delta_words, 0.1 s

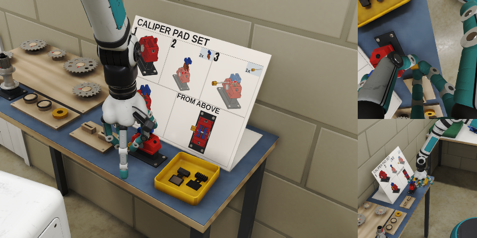R -105 589 737, 2 100 3, -95 1 30, 6, tips 0 -11 146, 93 -30 143, 6 7 145, -8 11 147, -93 -30 143. Base. Camera 662, 1 57 82, 100 -3 0

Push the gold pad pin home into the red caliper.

R right 3 away 3 close 6t500519488i496501502m489491491r512481486l504501502
